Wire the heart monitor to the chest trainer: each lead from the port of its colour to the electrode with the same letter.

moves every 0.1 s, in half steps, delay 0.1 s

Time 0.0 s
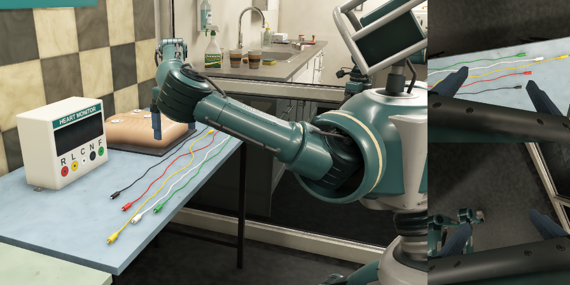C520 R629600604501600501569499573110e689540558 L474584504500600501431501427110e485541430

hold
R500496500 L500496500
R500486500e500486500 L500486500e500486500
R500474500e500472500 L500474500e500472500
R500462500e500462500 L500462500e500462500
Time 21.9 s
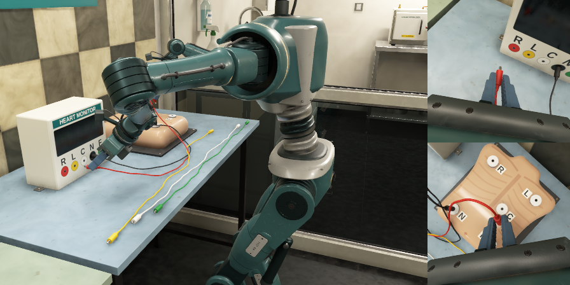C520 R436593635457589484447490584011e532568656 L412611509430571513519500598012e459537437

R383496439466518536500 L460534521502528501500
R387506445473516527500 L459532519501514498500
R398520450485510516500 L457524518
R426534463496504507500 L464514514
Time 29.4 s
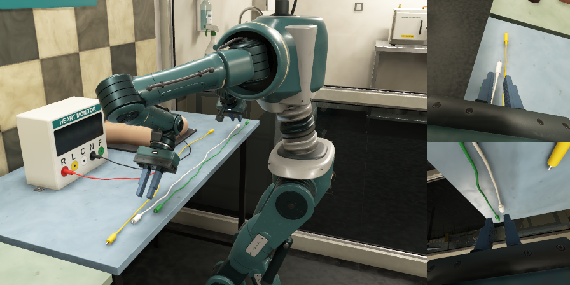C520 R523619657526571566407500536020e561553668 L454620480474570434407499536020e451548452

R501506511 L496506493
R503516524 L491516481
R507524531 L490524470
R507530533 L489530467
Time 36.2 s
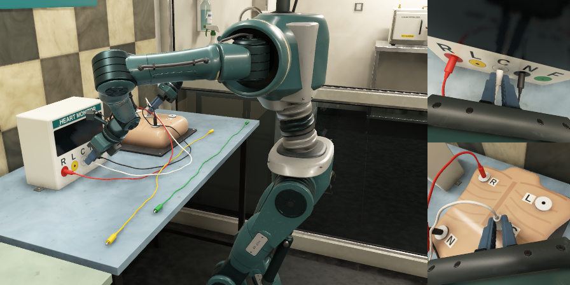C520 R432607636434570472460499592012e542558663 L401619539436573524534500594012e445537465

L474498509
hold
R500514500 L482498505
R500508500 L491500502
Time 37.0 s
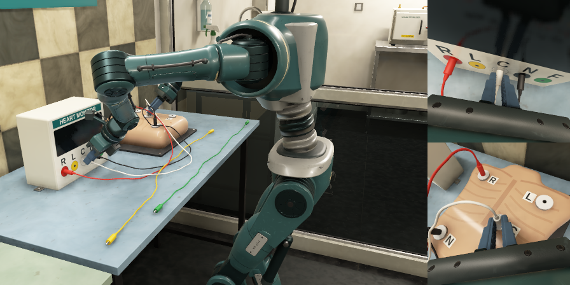C520 R432608636436571472460500592012e542559663 L400619539435572524535500594012e445537464

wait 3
R500496500
hold
hold
L500500500500500500500
L498500499501500498500
L491500503
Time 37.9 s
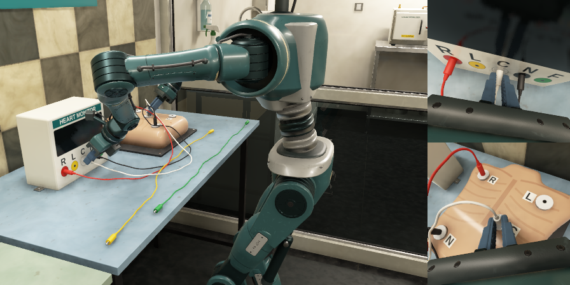C520 R432608636436572472460500592012e541558663 L400619539435572524535500594012e445537464

L482498505
L474498509
L470498510
L470498510
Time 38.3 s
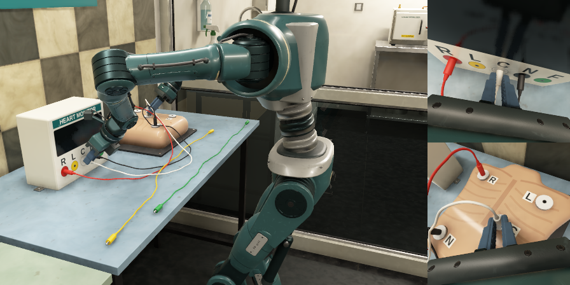C520 R432608636436571473460499592012e541559663 L400619539437574524535499594012e445536465

hold
L481498507
L491498503
L496500501
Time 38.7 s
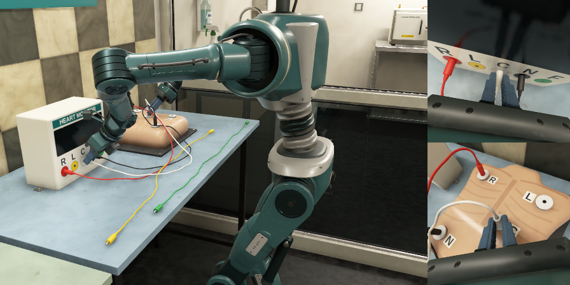C520 R432608636436571473460499592012e541559663 L400619539438575524535499594012e445536465

L500500500
L502500501
hold
hold
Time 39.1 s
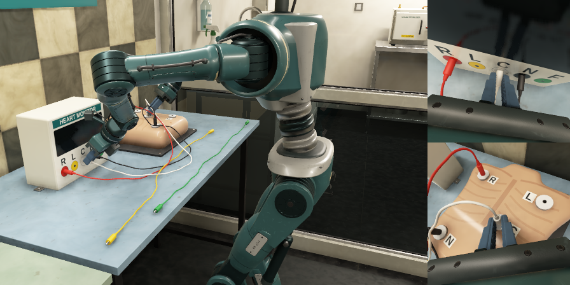C520 R432608636436572472460500592012e541558663 L400619539436573524535499594012e445537464

hold
R500496500499500502510 L502500499500500500510
R500496500499500502508 L502500499500500500508
hold
hold
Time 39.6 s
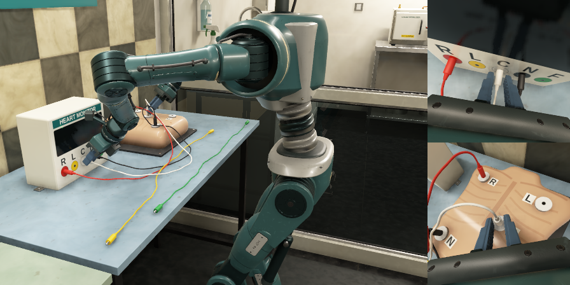C520 R432607636435571472460500592020e542558663 L400619539436573524535499594022e445537464

R504500501 L500498500
R517486507 L509486497
R534470512501498498500 L524474490
R562458523506496494500 L541464481500492500500
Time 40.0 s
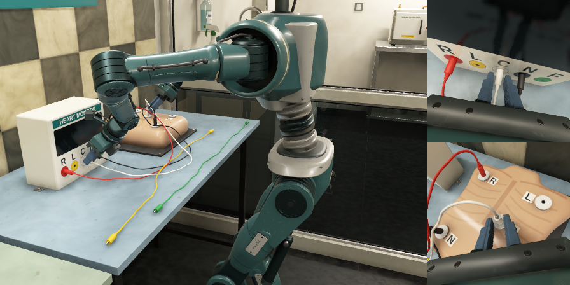C520 R433606637436571472460500592020e543558664 L401618538436573524535499594020e445537463

R584458532514492488500 L550458471500480500500
R598472534526486477500 L557462465499466502500
R605490534533480468500 L560474460499456502500
R609502535538478464500 L561486456500450500500e494506521
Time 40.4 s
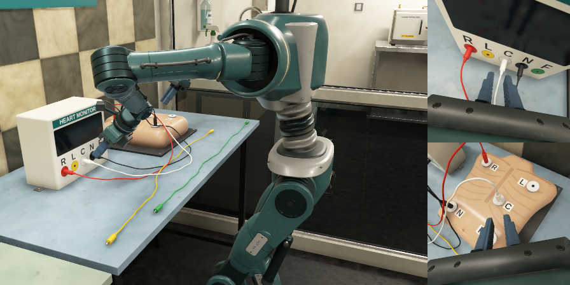C520 R450598643444580476455495589020e555549668 L411610533433572515521499598020e447534459

R610510536539478462500 L564492453498448499500
R610512536538480464500 L565498451498448501500
R610512536538478464500 L566502449498448501500
R610508537539478462500 L566504449499448502500
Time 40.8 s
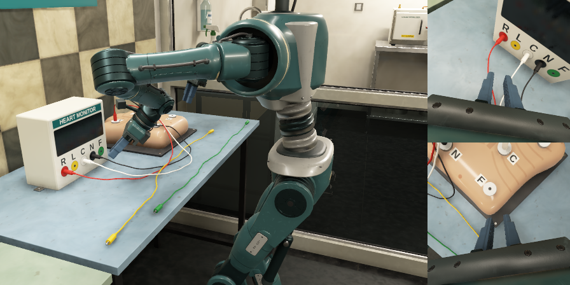C520 R473599650470595494439486578020e564543669 L425608523432572489484500599020e445537463

R612508538539480462500 L567504451500448500500e497528524
R612508538540480464500 L567504451498448499500e494514527
R609506539538478464500 L567504451498450501500e491500529
R609504539539478462500 L569504452498450501500e492496527
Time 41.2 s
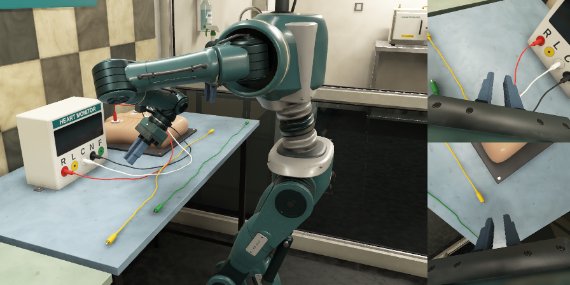C520 R497601658495598520424484563020e572540669 L439608512440572464449500586020e444542467

R609504539539478462500 L569504452500448500500e496496522
R605512538538480464500 L571508452500448500500e497498518
R598524536538480464500 L570514454500450500500e497494518
R579548528535482467500 L565526459498454499500e497498518
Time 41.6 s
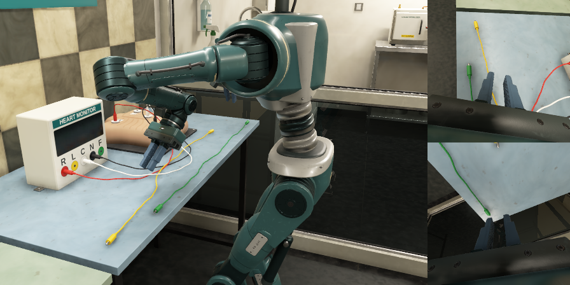C520 R520602666516587547412490547020e580537668 L454610501457571445421500561020e443541472

R558568522529484473500 L554536466498460499500e497504516
R532570512517490484500 L534542479500476500500e500512515
R511558503506498494500 L513538491500490500500
R502532501 L502524499
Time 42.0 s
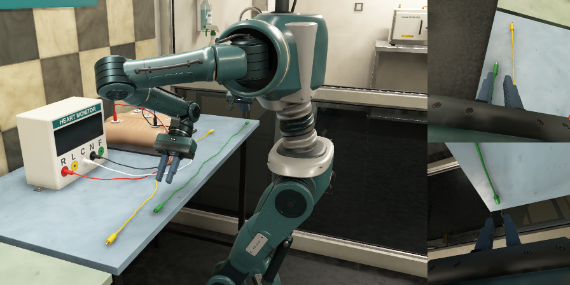C520 R533614671525571566407500535020e579542668 L465616494474571434407500537020e443542475

R500512500
L500500500
hold
hold
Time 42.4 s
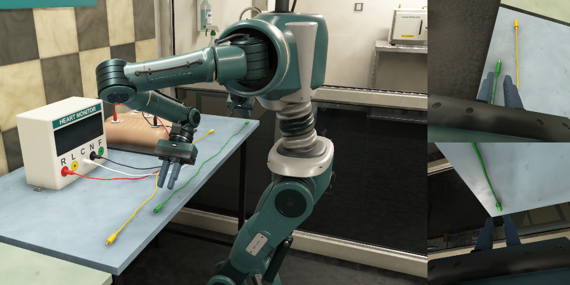C520 R533619671526571566407500536020e577544668 L466619494475571434407500536020e443544476

hold
R503508511 L495510488
R506520523 L490520476
R508528530500498500500 L488528469
R510532530 L488532469
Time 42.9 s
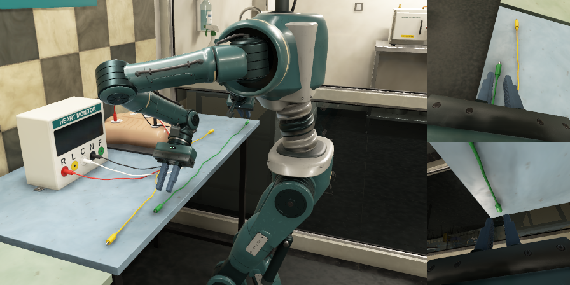C520 R534621674526571566407500536020e577543668 L465622491475571434407500536020e443544474

R509534526 L491532474
R506532521 L494530479
R504526514 L495524488
R502518507 L498518493
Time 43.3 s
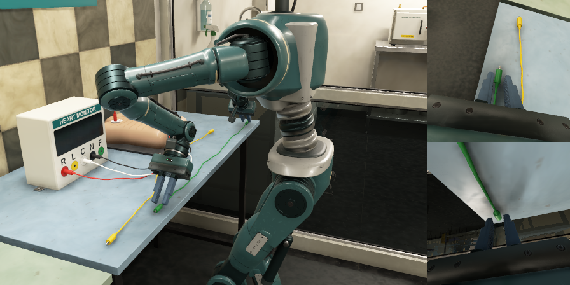C520 R536628679525571566406500535020e578544667 L463628486475571434407500536020e445546470

R501508502 L499510498
hold
hold
R500502500500500500496 L501504498500500500496
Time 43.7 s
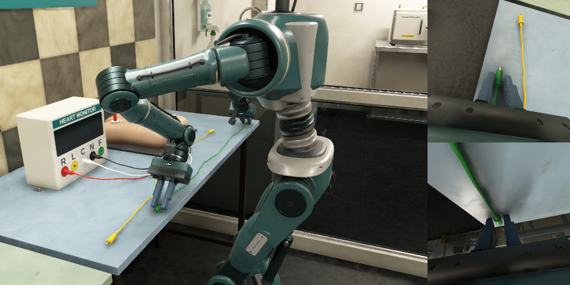C520 R536630680525571566406500535020e577545667 L462630485475571434407500536020e445547469

hold
R502502501500500500481 L498502499502500501483
R502500501
L498502499500500500500
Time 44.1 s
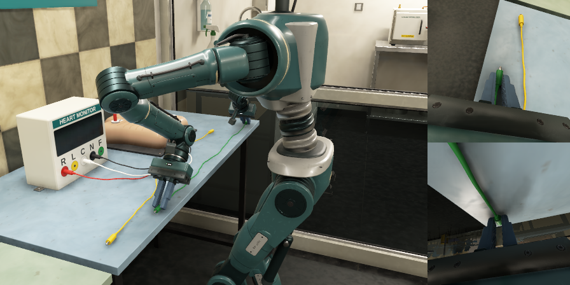C520 R536630680524571567406499535012e577545667 L462630485474571434407500536012e445547469

hold
R496488499 L498492501
R490466497 L496472507500502500500
R483440493494504505500 L490446518500512500500
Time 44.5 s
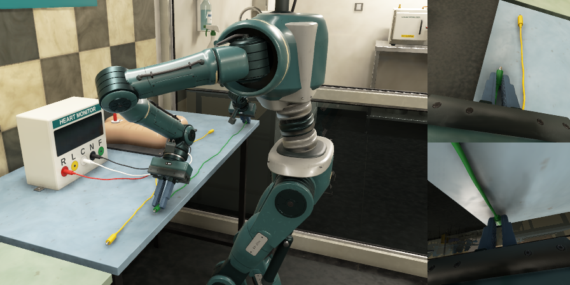C520 R536628680525571566406500535012e578545667 L462629485474571434407500536011e445547469

R479420487485508514500 L482428530500530500500
R474410482474514523500 L475426542500544500500
R471410479465518531500 L467432555500552500500e491444537
R459416475462520535500 L461448568499554502500
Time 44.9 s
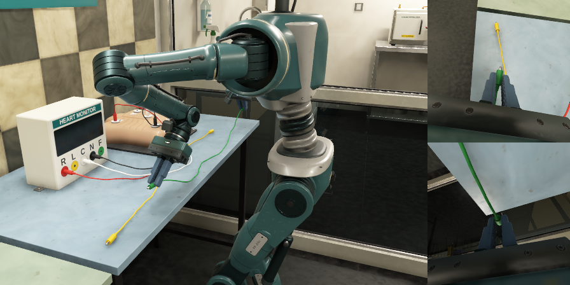C520 R531611677519582554410493543012e585536666 L458614492459571443418500558011e443538471

R445424467462520536500 L457466579499556502500
R429440460462520536500 L457482587500556500500
R414460453460520536500 L456492589500556500500
R407478449460520536500 L456498589500556500500
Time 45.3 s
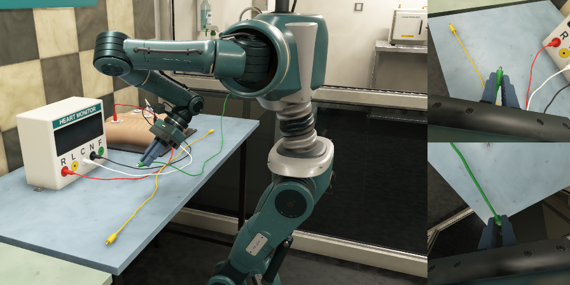C520 R518596669500596527421484559012e592530664 L449608510439571464449500586011e442529481

R404490446460522536500 L456500591500556500500
R402496445460522536500 L460502590501556498500e501492504
R401496447460522536500 L460500590500556500500e497518474
R401496447462520536500 L460504590500556500500e497534461
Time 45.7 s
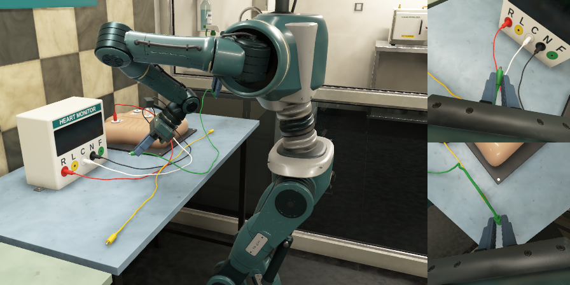C520 R497594658476597499435485575012e586533666 L440608530430571492488500599011e442524486

R401496447462520536500 L457508587502556501500e500532460
R402496450460522536500e466512509 L453516580502552501500e503522470
R402496451460522536500 L448526570500542500500
R404504452467518532500 L441538555501528498500
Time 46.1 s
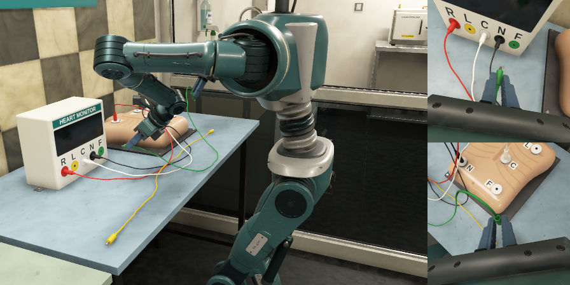C520 R475592647449583478451493587012e578536668 L430610548431570519527501596011e442530480

R408522453476512524500 L433548540501514498500
R427534463485508514500 L436542526e501544502
R460542480 L447524517e501534496
R488536492 L466510509e501514504
